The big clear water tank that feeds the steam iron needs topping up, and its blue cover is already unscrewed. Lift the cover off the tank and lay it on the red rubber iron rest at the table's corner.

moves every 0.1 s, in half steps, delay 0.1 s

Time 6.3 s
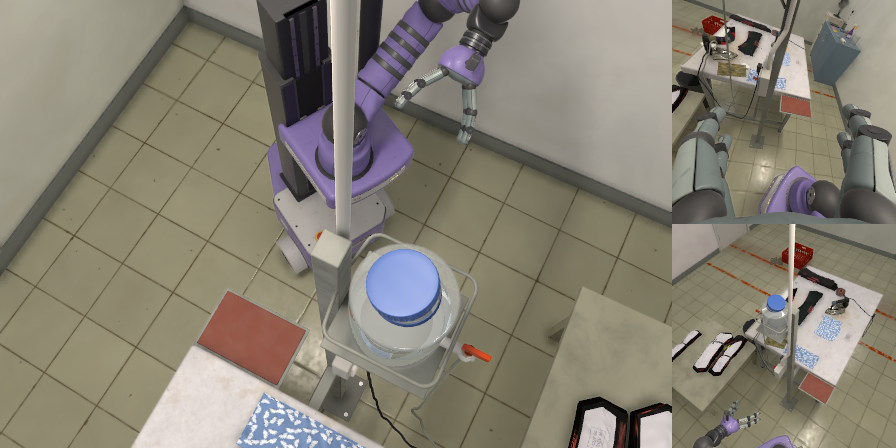C569 R549768407452550428412470538126t518426647i518574647m482574647r482426647e563797507

hold
R500496500
R500488500e500488500
R500478500e500478500
R498468500e500468500
R500460500e500460500
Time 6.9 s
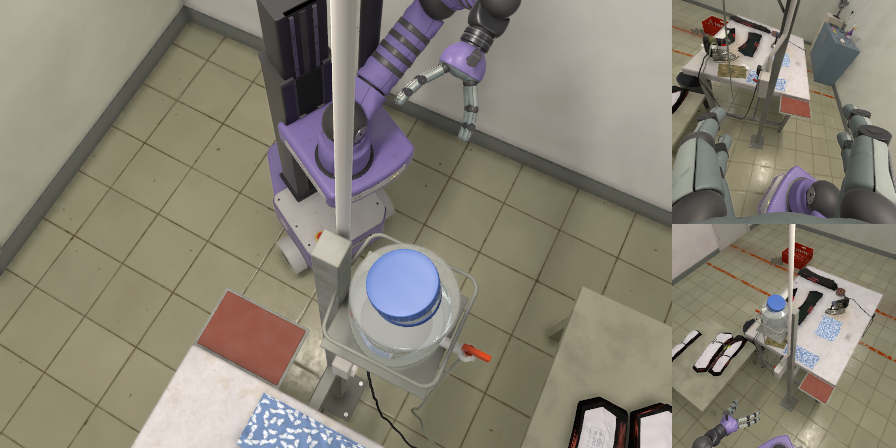C569 R549764407452550428412470538126t518426647i518574647m482574647r482426647e563795507

R500450500e500454498
R500450500e498452496
R498456500e498458498
R500464500e500464500
R500462500e500464500
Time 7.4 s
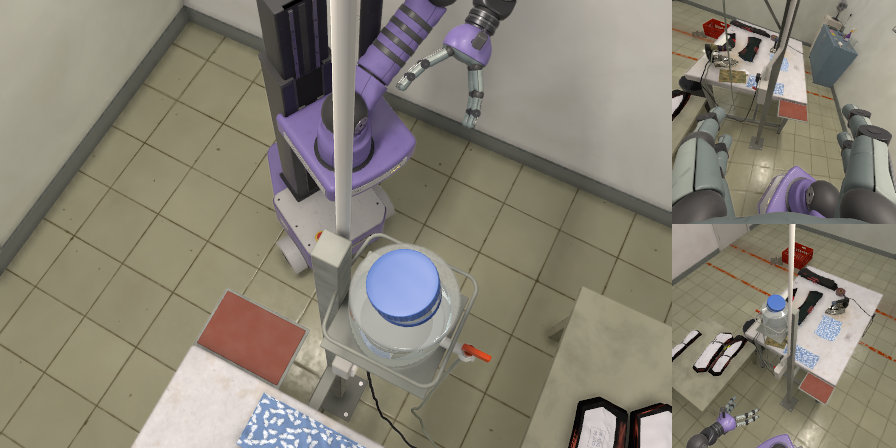C569 R549751407452550428412470538126t518426647i518574647m482574647r482426647e563782506

R500462500e500464500
R500464500e500464500
R500466500e502466502
R500462500e502462502
R500458500e500458502
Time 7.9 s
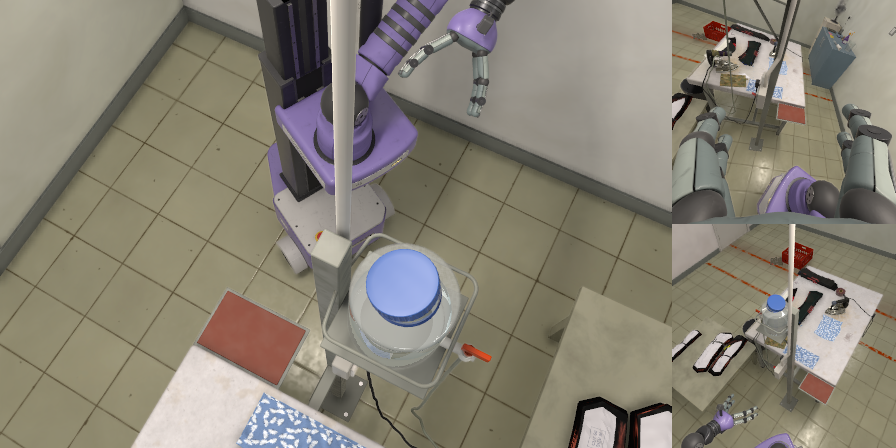C569 R549741407452550428412470538126t518426647i518574647m482574647r482426647e563772506

R500456500e498456500
R498460500e500460500
R498460500e500462500
R500462500e500462500
R500462500e500462500
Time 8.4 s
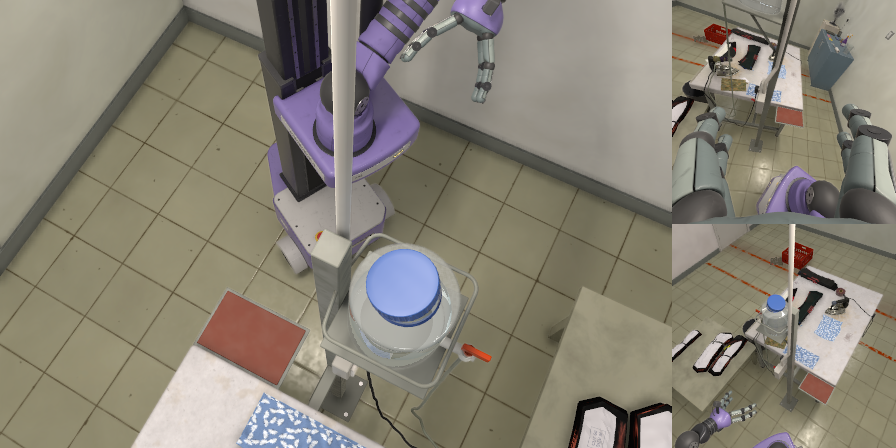C569 R549729407452550428412470538126t518426647i518574647m482574647r482426647e563761506

R500462500e500464500
R500464500e500464500
R500466500e500464502
R500470500e502466504
R500478500e502474504
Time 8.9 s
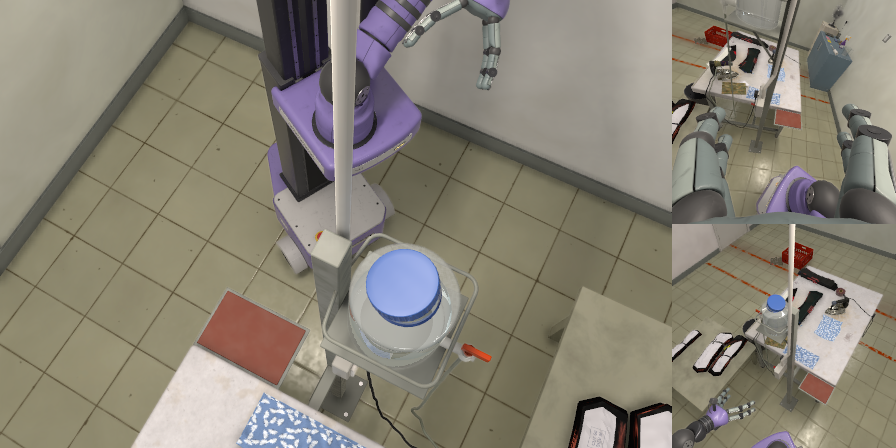C569 R549719407452550428412470538126t518426647i518574647m482574647r482426647e563750506

R500490500
hold
hold
hold
R499490492498500500500t500501500i500499500m500499500r500501500
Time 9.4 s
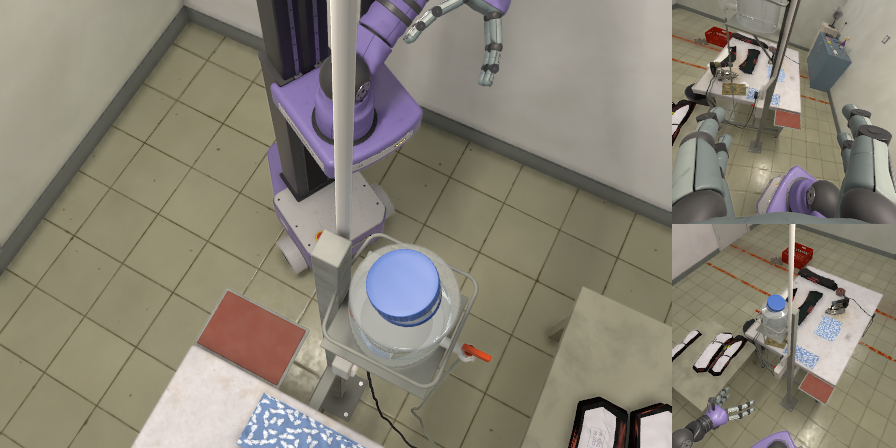C569 R549718407452550428412470538126t518426647i518574647m482574647r482426647e563747507

R500480480494502497500t500507500i500494500m500494500r500506500
R502468466492504495500t500512500i500488500m500488500r500512500
R503456454488504495500t500508501i500497501m500497501r500503501
R502444440484504494500t500509502i500484503m500484503r500516503
R503434430483504494500t500498499i500497499m500497499r500503499
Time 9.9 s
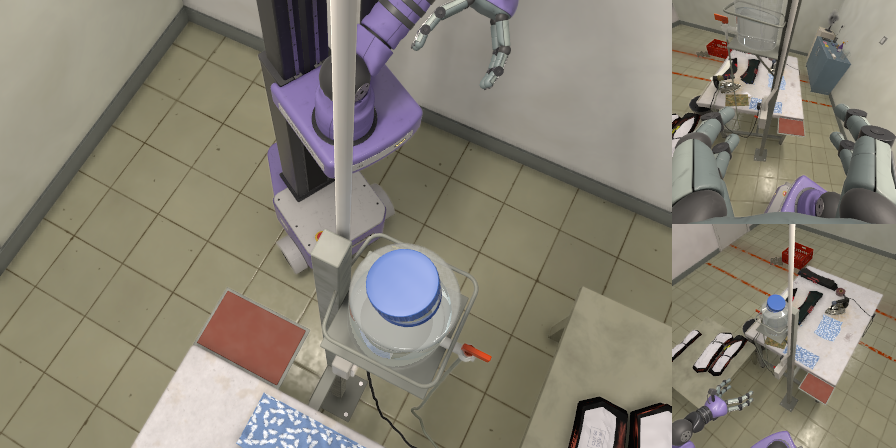C569 R549709399451546426413476542113t518437647i518566648m482566648r482434648e565743501

R504430424481506494500t500499498i500500498m500500498r500500498
R504430424481506492500t500499499i500503498m500503498r500496498
R504430422479506492500t500507501i500490501m500490501r500510501
R500432420479506492500t500517502i500474501m500474501r500526501
R498434417477506492500t500500499i500502499m500502499r500498499
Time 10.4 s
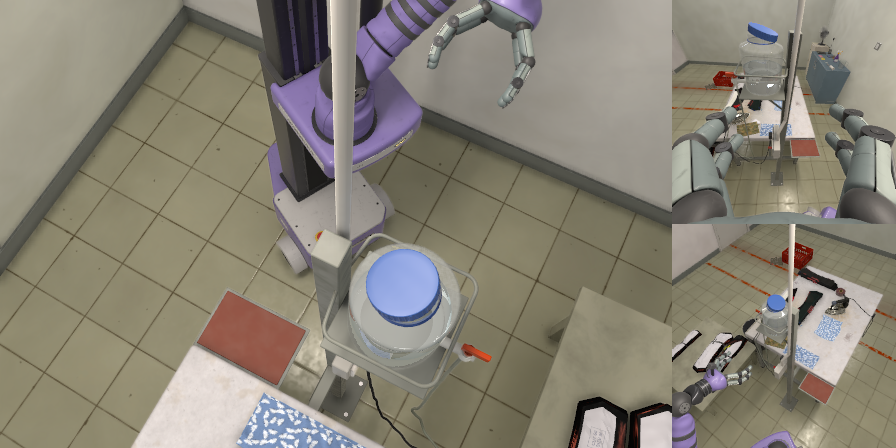C569 R550689377449535421415491551098t518441647i518555648m482555648r482444648e570732480

R496438417475506491500
R493444415473508491500
R489450410471508489500r500494499
R484456406477506492500t500499500
R478462405483504494500i500501500m500501500
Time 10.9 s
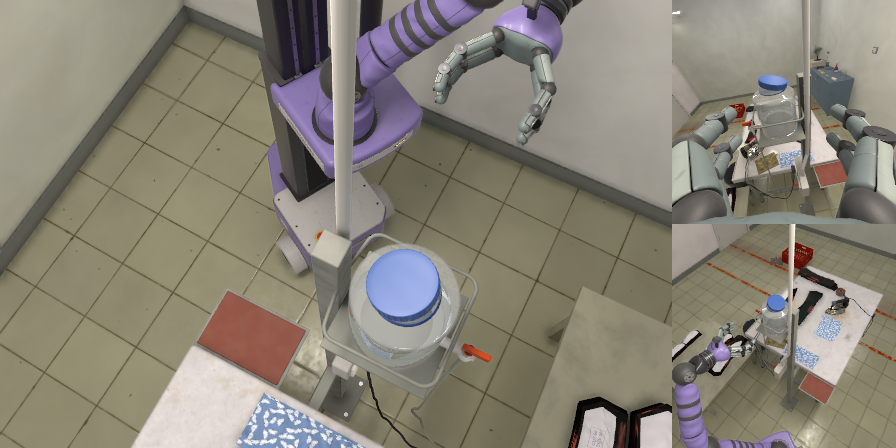C569 R549673352446521419419512557105t518439646i518560646m482560646r482439647e571726456

R470472404486502495500
R466484404490502497500
R461496406492502497500
R459506411492500497500
R463512428492500497500
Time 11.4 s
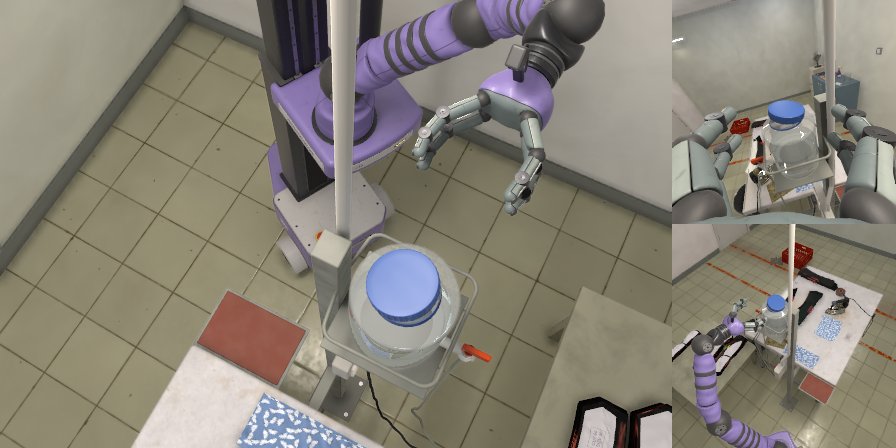C569 R539669325444515419422522558106t518439646i518561646m482561646r482439647e565722431

R468514444492502499500
R478512462
R484510476498500500500
R491504489
R498500498
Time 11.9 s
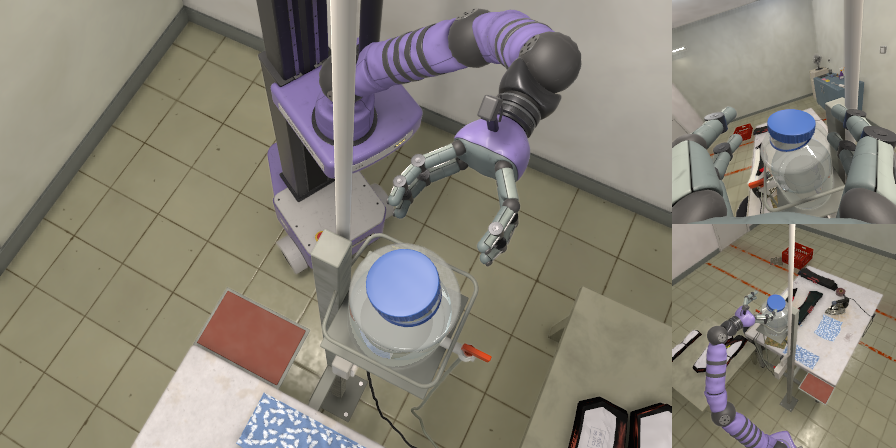C569 R532672313443512419423525558106t518439646i518561646m482561646r482439647e563724422

hold
hold
hold
hold
R492502497500498496500
R483506492505498494500
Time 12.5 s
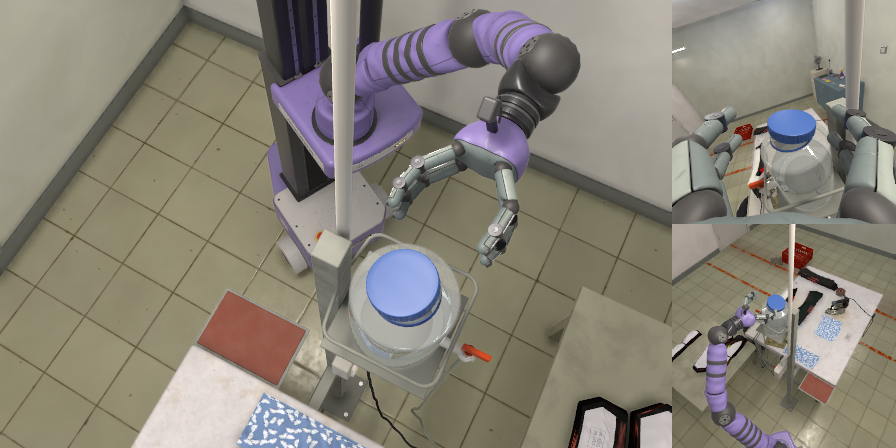C569 R532672313443512419422525558106t518439646i518561646m482561646r482439647e563724422

R472512481507498493500
R469516471507496493500
R467516466
R471516467502500498500
R479514468
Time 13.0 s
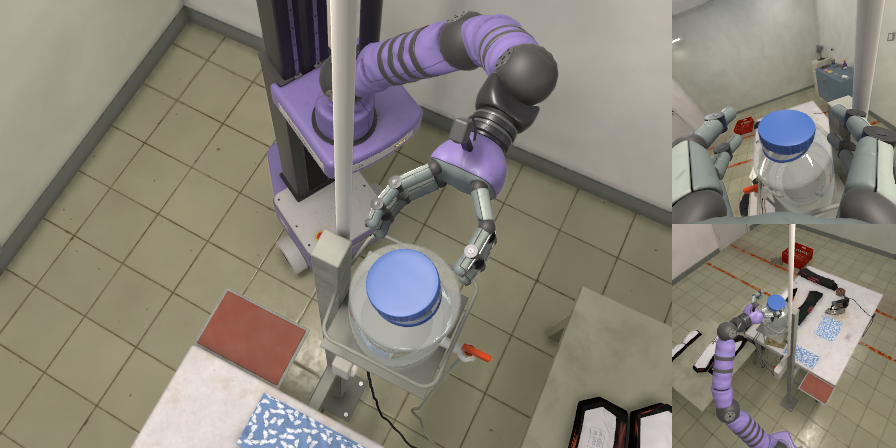C569 R525675307446519418422527557106t518439646i518561646m482561646r482439647e558722418

R481510472
R484508478
R490506483
hold
R498500498
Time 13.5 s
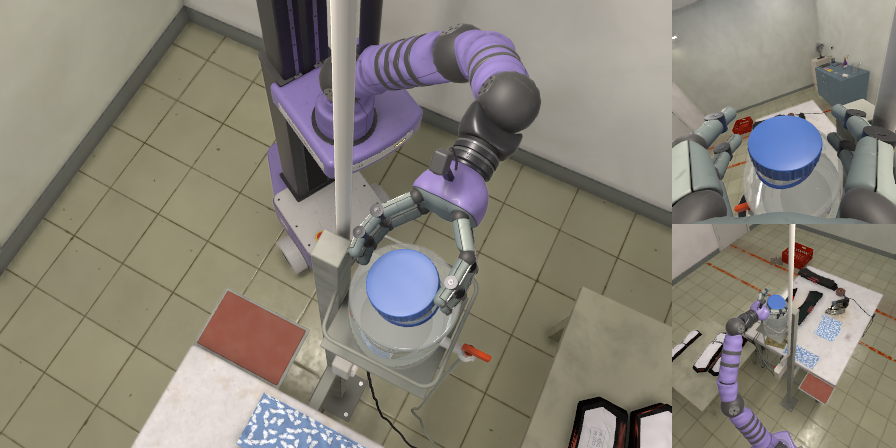C569 R521679300446520418423527558106t518439646i518561646m482561646r482439647e555722412

hold
hold
Rt500504500i500497500m500497500r500503500
Rt500509500i500491500m500491500r500508500
Rt500504501i500497501m500497501r500502501
Rt500504501i500492501m500492501r500508501
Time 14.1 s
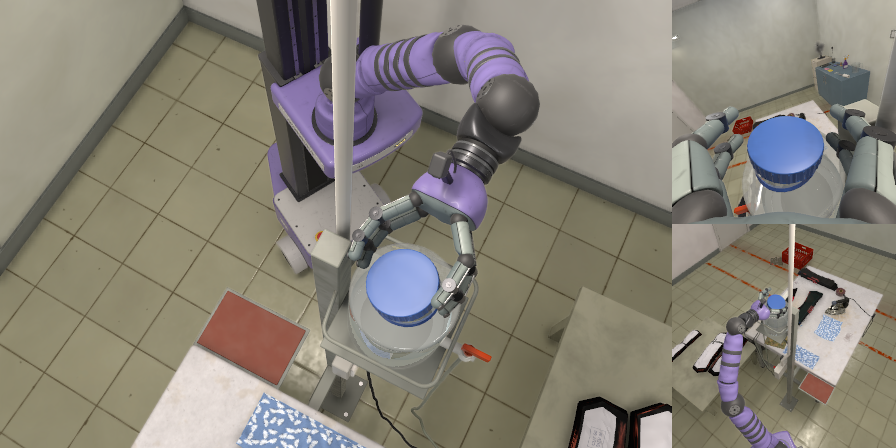C569 R520679300446520418423527558099t518443646i518558646m482558646r482442647e555722412

Rt500499500i500496500m500496500r500504500
Rt500501499r500503499
Rt500502499i500497499m500497499r500503499
Rt500504500i500498500m500498500
Rt500502500i500499500m500499500r500501500
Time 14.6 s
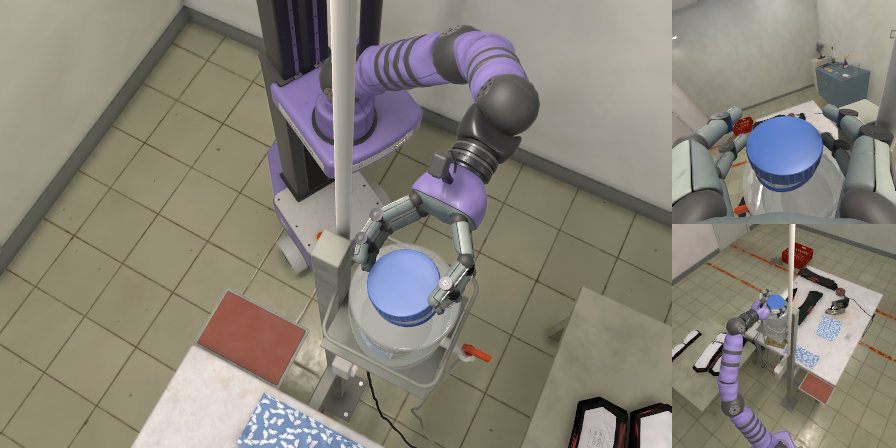C569 R520679300446520418423527558088t518446646i518551647m482551647r482448647e555722412

Rt500503501i500493501m500492501r500508501
R500496500t500507501i500486500m500485500r500515500
R500488500502500504500t500510500i500483499m500482499r500518499
R500480500503500506500t500499500i500506500m500499500r500501500
R502472500505500509500i500512500
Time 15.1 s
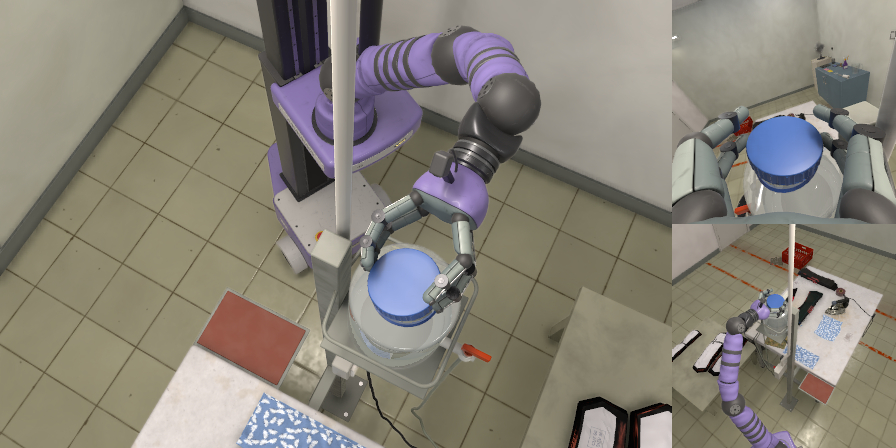C569 R521677300446519418422525558067t518455647i518538647m482550647r482450647e554722411

R504468504507500511500i500512500
R514472520507500513500r500502500
R530480537505500511500r500503500
R548490557505500511500
R555498570507500511500r500504500
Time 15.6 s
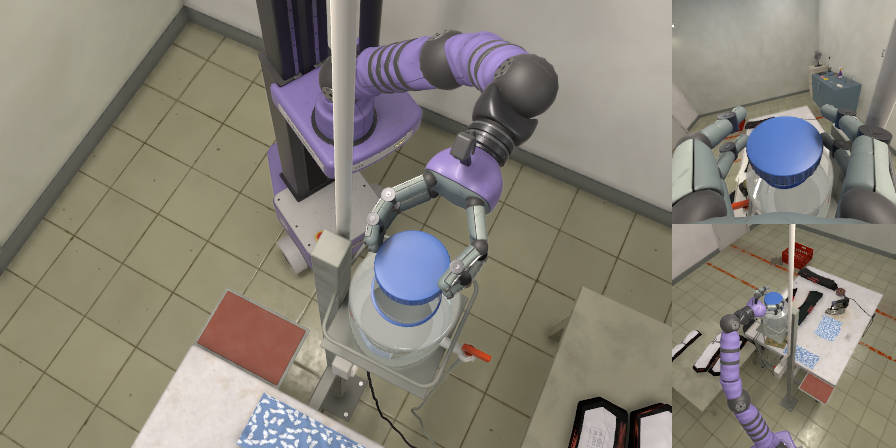C569 R524670304444518419420514559083t518450647i518549647m482551647r482449646e550721409

R558500576507500511500m500497500
R557500574505500511500
R548500563505502509500
R539500552505502507500m500496500r500504501
R527500535
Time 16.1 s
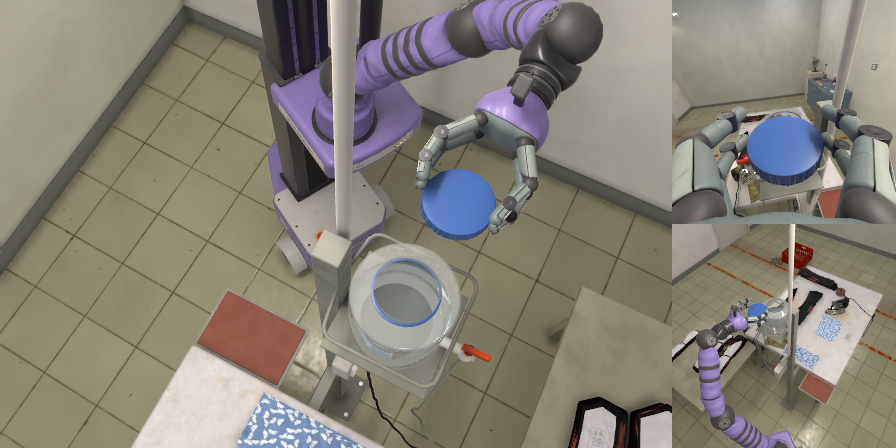C569 R540670323442517420419503559083t518450647i518549647m482551647r482449646e563722426

R518500524502500502500
R507498511m500496500r500505500
hold
Rm500495500r500506500
R500500500
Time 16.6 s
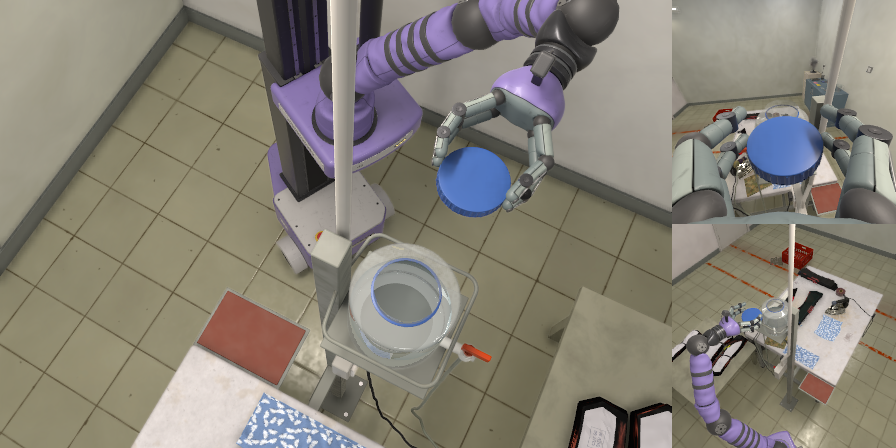C569 R544670329442517421420500559083t518450647i518549647m482551646r482449647e565723430

hold
R500500500
Rm500494500
Rr500506499e509508491
Re516518482
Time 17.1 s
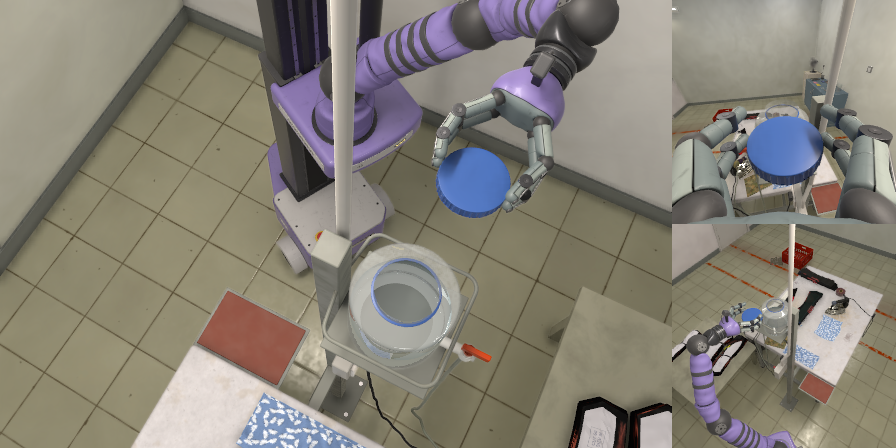C569 R544670329442517421420500559083t518450647i518549647m482551646r482449647e565723430

Re517522476
Rm500493500e513522473
Re511520471
Rr500507501e509520471
R496500502m500493501e509518475
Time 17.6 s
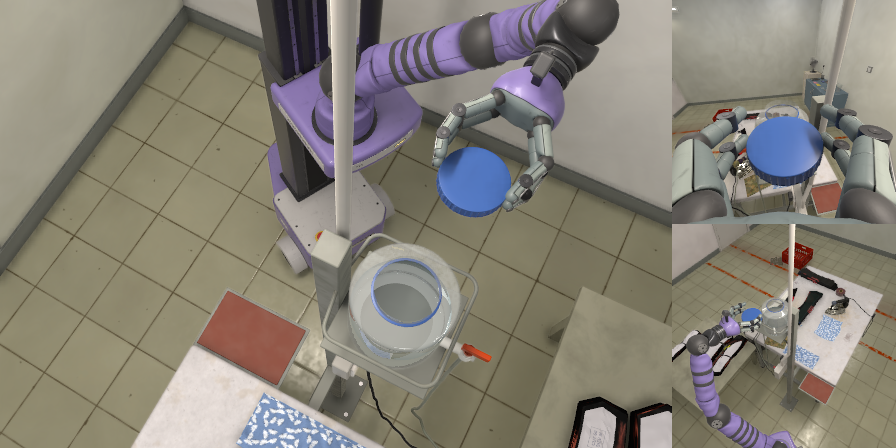C569 R544670329442517421420500559083t518450647i518549647m482550646r482449646e569728424

R487502507500498500500e511514495
R474506513500496500500
R458510522500494500500r500508501
R443512528500492500500
R426516537500490500500m500492500
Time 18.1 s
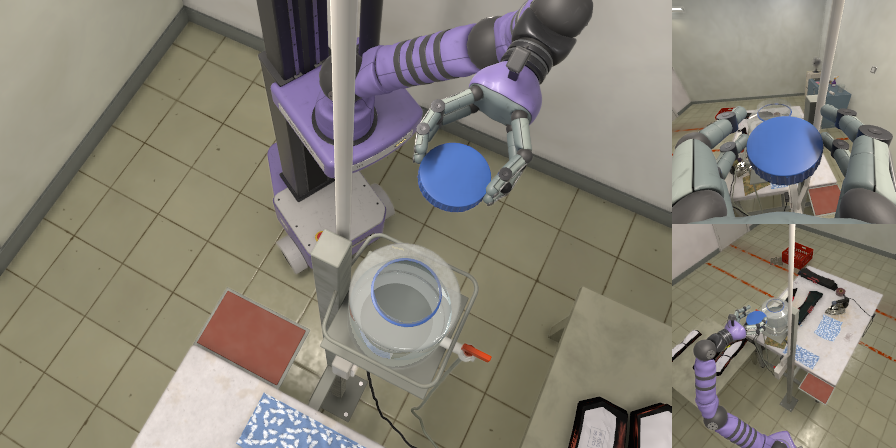C569 R537672332445517418417500556083t518450647i518549647m482550647r482449647e573732425

R413520543500488500500r500508500
R409522547500488500500
R407522547502488500500e487476565
R405522546502488500500e477470564
R405524546500488498500r500509500e467464567
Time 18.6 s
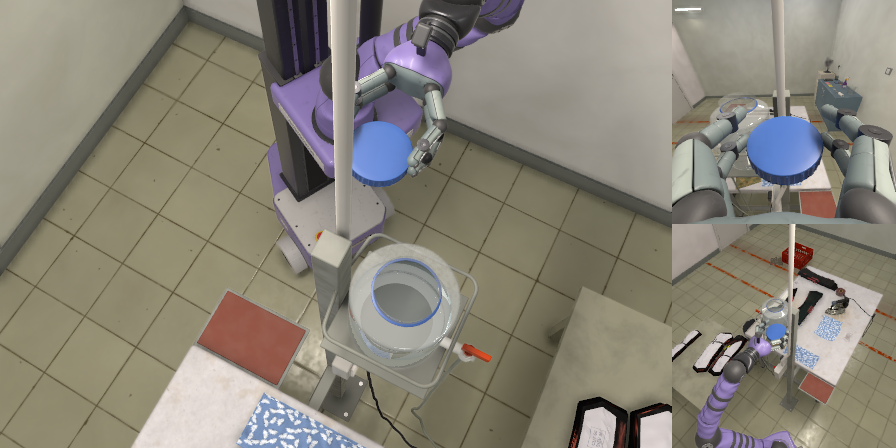C569 R513678344455517412411500546083t518450647i518549647m482550647r482450647e574729444

R407524547500488498500e457462566
R407526545500486500500m500491500e449462563
R407532541500486500500
R407536541502486500500
R410542539502486500500
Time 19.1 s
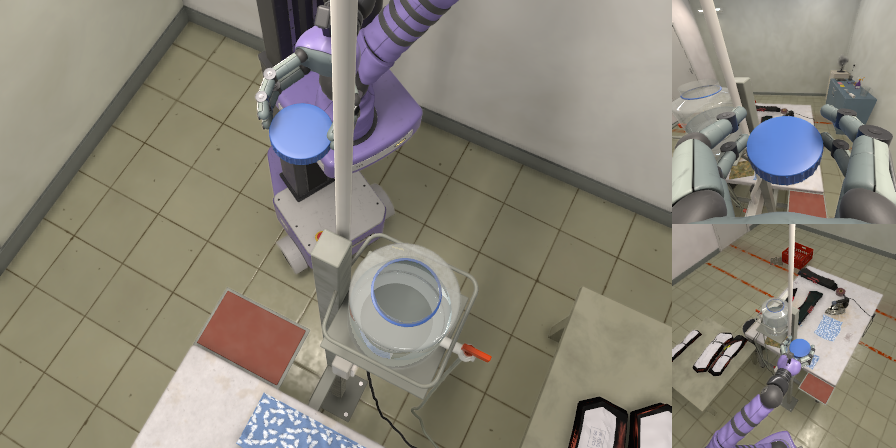C569 R487686357468518407406501533083t518450647i518549647m482550647r482450647e561718462

R412548535500486500500e436470538
R414554531500484500500e437472528
R419560528502484500500r500510499
R423568524502484500500
R429574521500484500500
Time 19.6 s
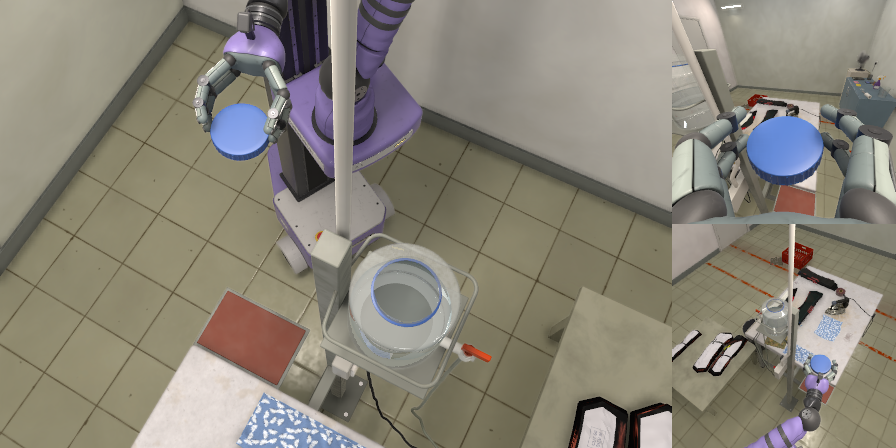C569 R463701365482518403402501518083t518450647i518549647m482550647r482450646e542709473

R434580515500488500500m500490500e443478488
R441586508502492500500e450480477
R452592501502496500500e454482475
R458596500500498500500r500510500e457484473
R466598495
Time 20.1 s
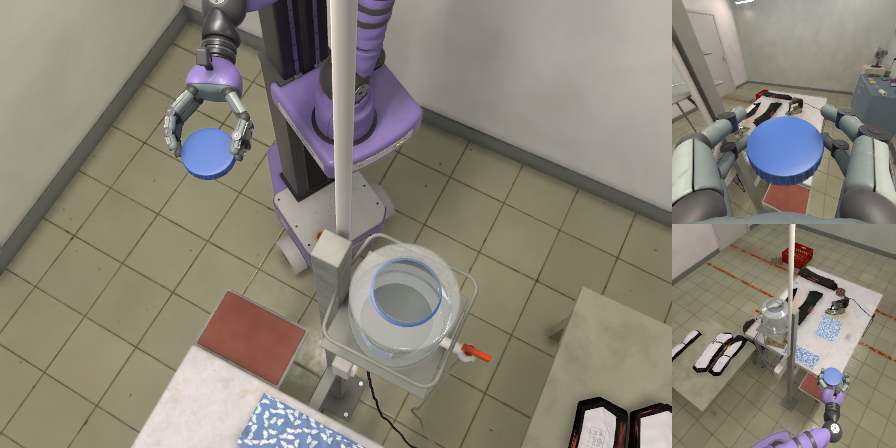C569 R447725368491519402400501509083t518450647i518549647m482550647r482450646e526703470

R473600489
R479600486e451484453
R486602482502498500500m500489500r500510501e445486444
R492602477
R496600476
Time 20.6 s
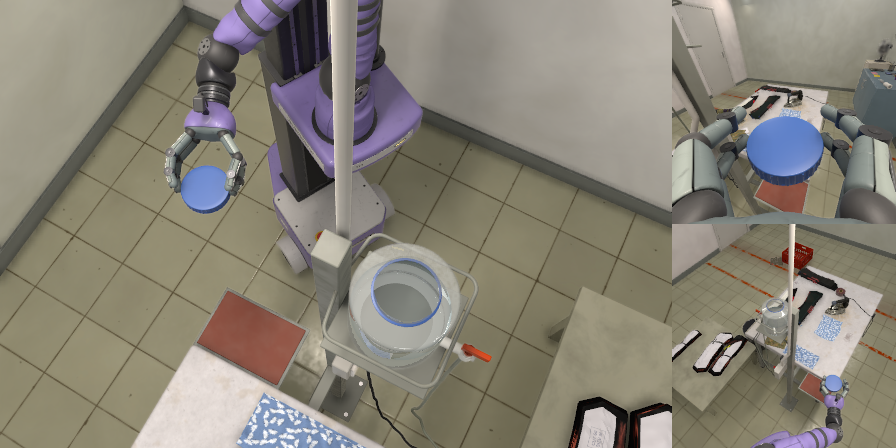C569 R441754364492519402400501508083t518450647i518549647m482550647r482450646e512699458

R500600476500500500500
R503602472m500489499r500511500
R503602472
R505600472
R505600472500498500500m500489500
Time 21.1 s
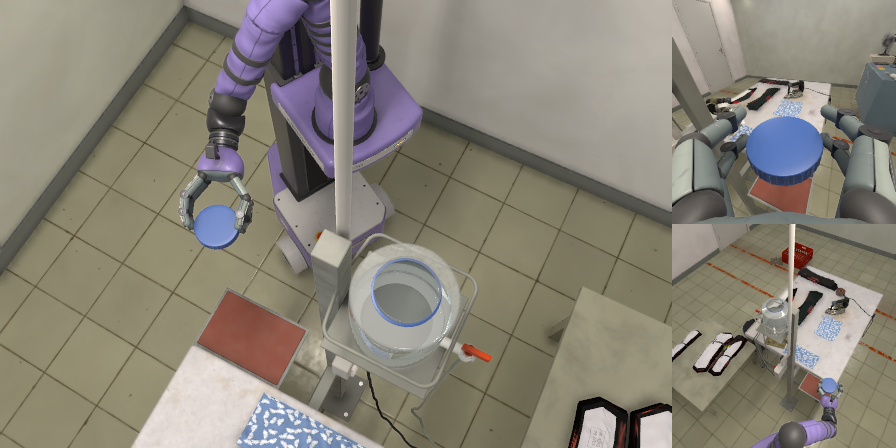C569 R442782357492519402400501508083t518450647i518549647m482550646r482450647e491700439

R505600472
R505600472r500512500e413560413
R507600471e416570415
R505600472m500489501e422580416
R505600472e432588421
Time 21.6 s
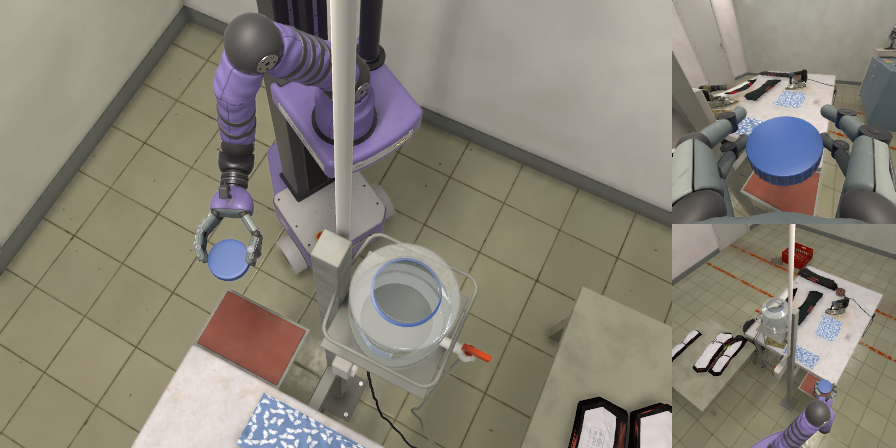C569 R443811349493519402400501507083t518450647i518549647m482550646r482450647e466715414

R505596472500498500500e441590430
R505590474e452588441
R504576480
R504558484
R501540490r500513500
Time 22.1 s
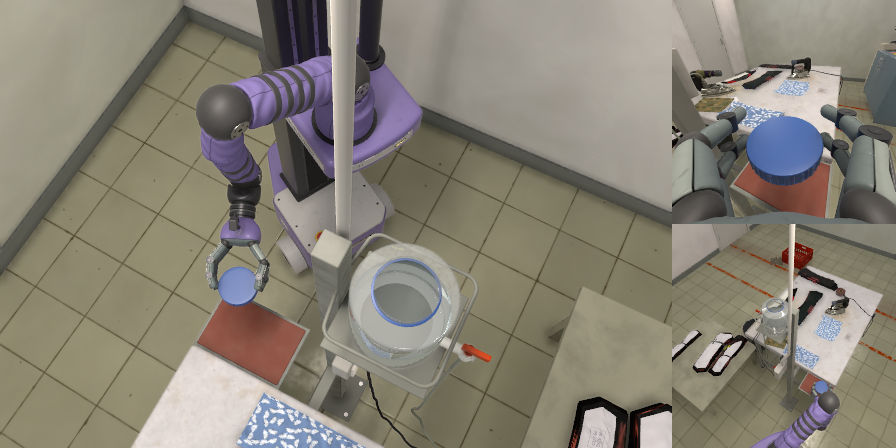C569 R444835342494518402400501506083t518450647i518549647m482550647r482450647e451739395

R501526494
hold
hold
hold
R500500500m500488500
R500504498
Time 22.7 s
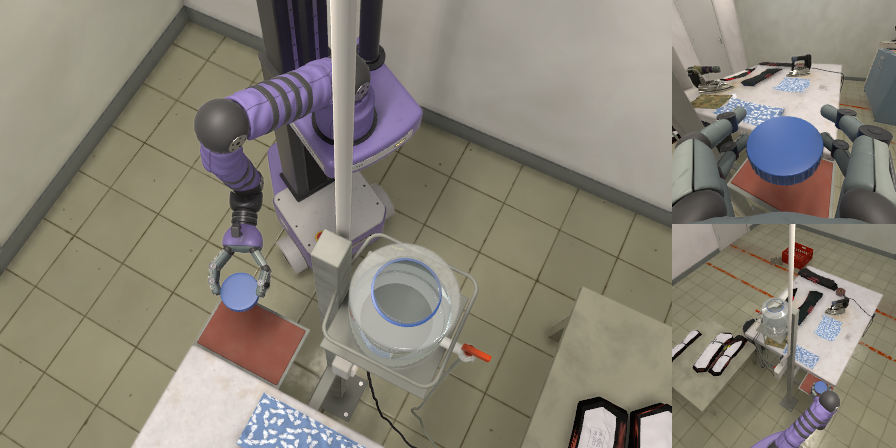C569 R444840341494519402400501506083t518450647i518549647m482550647r482450647e449746392

R501512494
R501522490r500513499
R500536482
R501550474
R502566466
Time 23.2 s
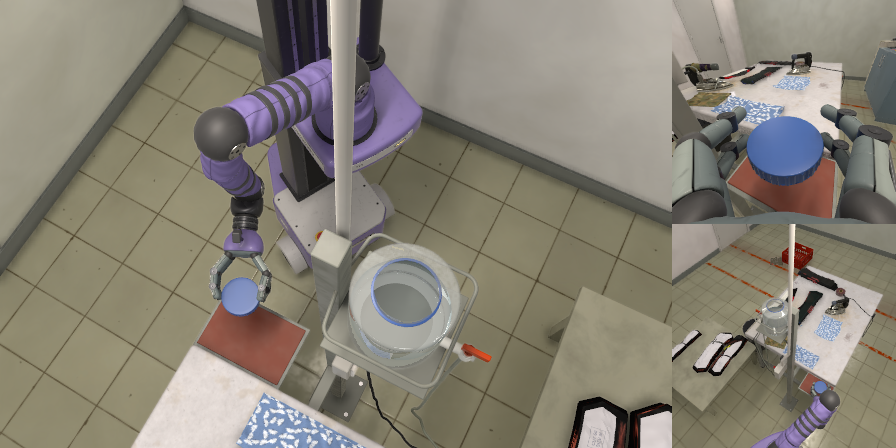C569 R445845338494519402400501506083t518450647i518549647m482550647r482450646e448751389

R502576462r500513500
R502584460
R502584462m500487500
R501580470e494578483
R500572480e493570491
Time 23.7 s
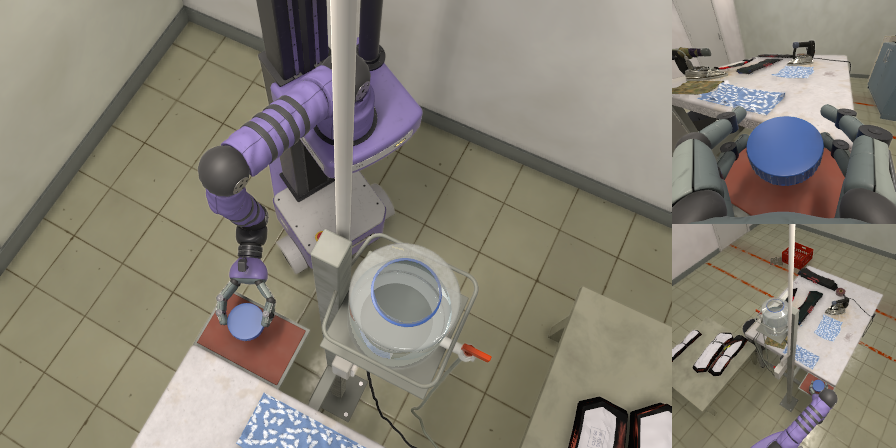C569 R445866328494518402400501506083t518450647i518549647m482550647r482450646e446772380

R499560490
R500546496
R500532498
R500526500
R500520500
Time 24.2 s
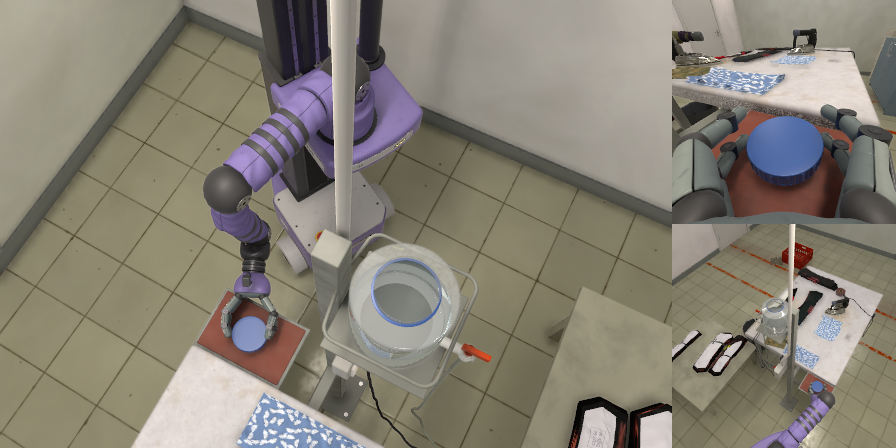C569 R445882324494518402400501506083t518450647i518549647m482550647r482450646e445788379

R500516500
R500508500500500502500
Rr500514501
Rm500486500
hold
Rt500496500i500505500m500491501r500509501
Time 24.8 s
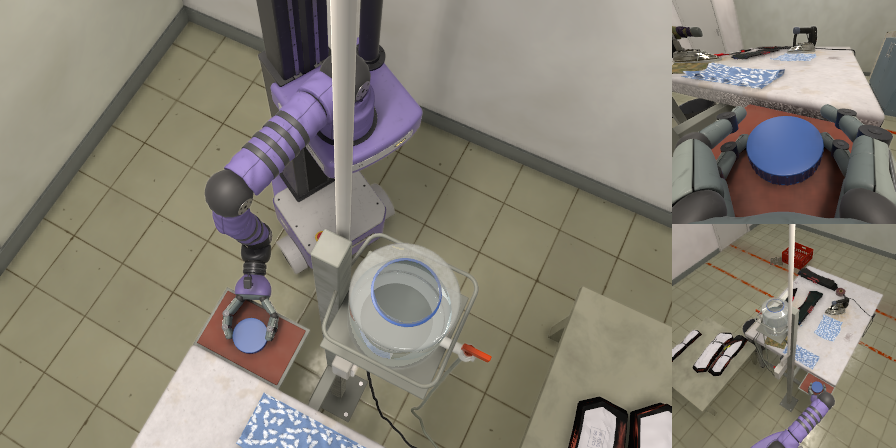C569 R445885324494518402400501506083t518450647i518549647m482550647r482450647e445791379

Rt500491500i500510500m500497502r500503502
Rm500499502r500501502
Rm500500501r500500501
Rm500501500r500499500
Rm500502500r500497500
Rm500503500r500496500
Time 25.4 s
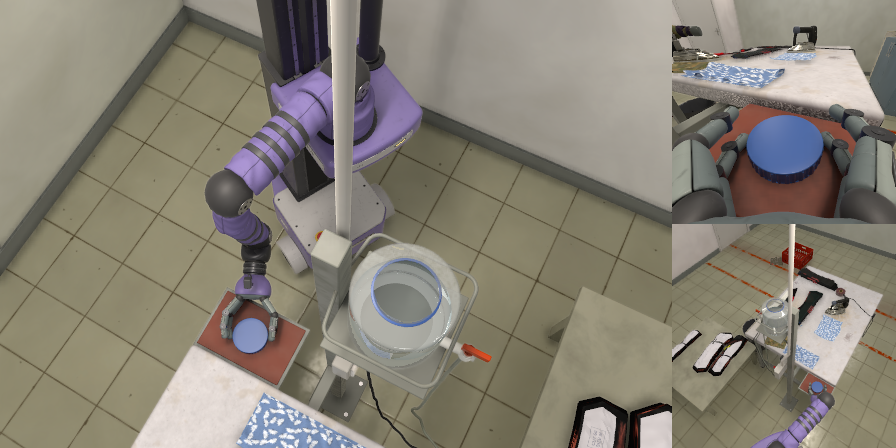C569 R445885324494518402400500506101t518442647i518559647m482552648r482448648e445791379

Rm500505499r500494499
Rm500505499
Rm500504499
R500496502t500497499i500503500m500505499r500495499
R499488506t500491499i500509500m500510499r500490499
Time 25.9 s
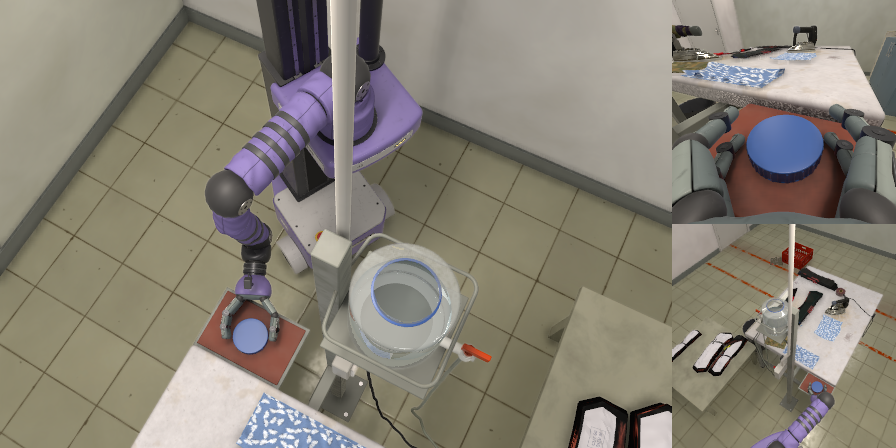C569 R445885324494518402400500506102t518441647i518559647m482558647r482442647e445791378

R501476510t500487500i500514500m500515500r500486500
R502464518t500492501r500488500
R501454528t500496501i500506500
R502446542t500497500
R502442555
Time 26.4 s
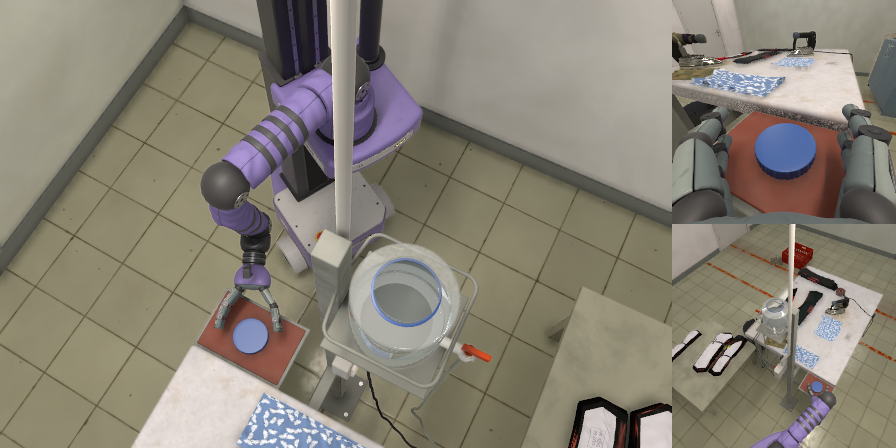C569 R445876330494519402400500506126t518429647i518574647m482574647r482426647e444784380

R504444563
R504452563e481462526
R504460555e470472539
R502470542e470476539
R501480528e481484526
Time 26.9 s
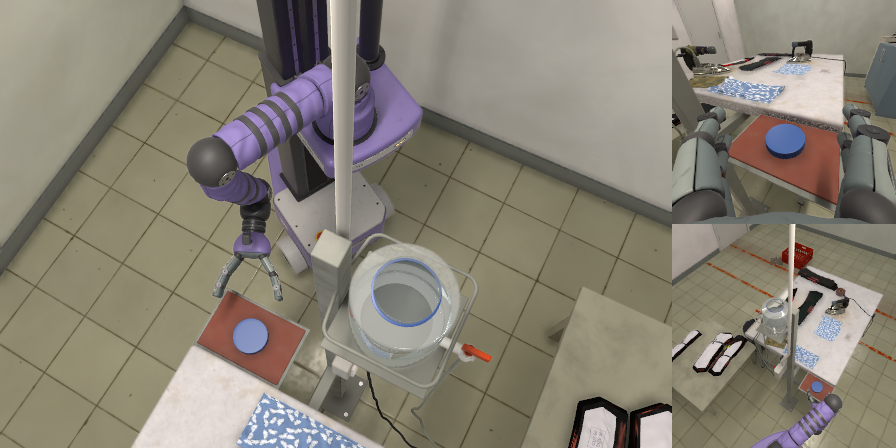C569 R446863346494519402400500506126t518426647i518574647m482574647r482426647e440772387

R502486518
hold
hold
hold
hold
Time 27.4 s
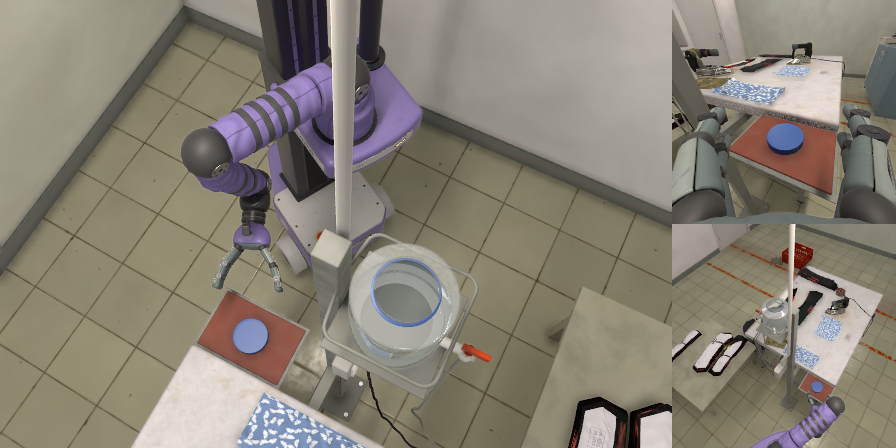C569 R447860349494518402400500506126t518426647i518574647m482574647r482426647e437769390

hold
hold
hold
hold
hold
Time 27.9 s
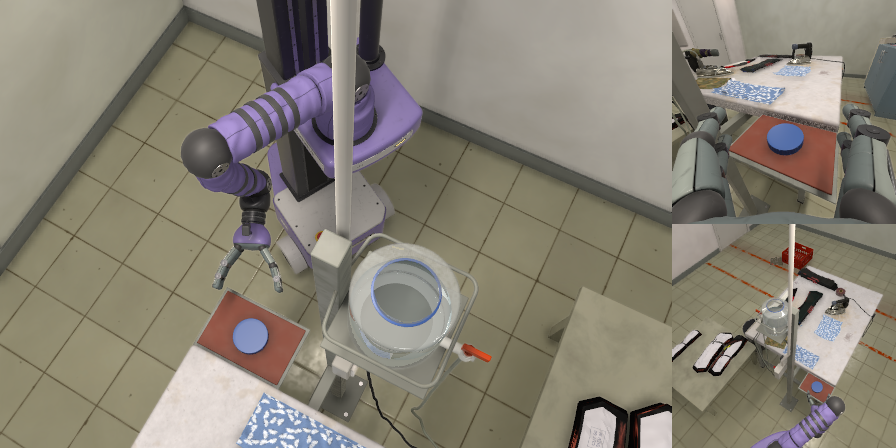C569 R447860349494518402400500506126t518426647i518574647m482574647r482426647e437769390

done
